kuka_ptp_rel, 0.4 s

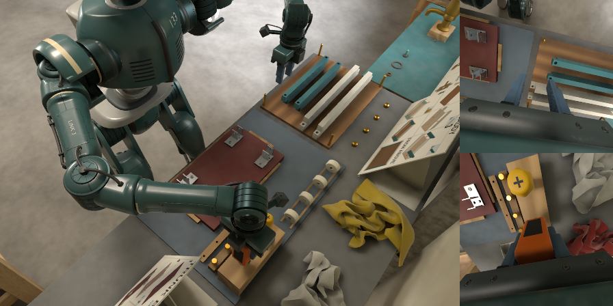R joints 89 27 -85 63 -93 93 -55, 590 -193 182, 1 1 -100, 100 1 1, 42. L joints 98 82 -92 131 95 -93 50, 324 314 195, 0 -2 -100, -1 100 -2, 40. Torso joints 399. Base. Camera 754 -457 963, -37 45 -81, 75 66 2

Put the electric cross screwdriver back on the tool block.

R: PTP_REL {A1 -0.54, A2 -0.07, A3 -0.23, A4 -0.27, A5 -0.30, A6 -0.61, A7 -0.19}
R: GRIP(59.9)
L: PTP_REL {A1 -0.01, A2 -0.12, A3 0.00, A4 -0.10, A5 0.02, A6 -0.02, A7 0.02}
